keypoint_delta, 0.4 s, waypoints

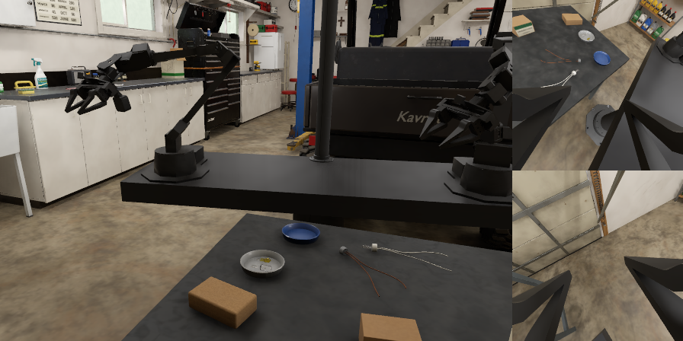R -504 145 1059, -47 63 -62, -80 1 61, 66. L 405 179 838, -74 66 -12, -24 -9 97, 66. Camera 1201, 0 29 96, 100 0 0

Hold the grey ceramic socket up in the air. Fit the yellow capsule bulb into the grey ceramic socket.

R504502496467500527537499472 L499501500509503466492496533
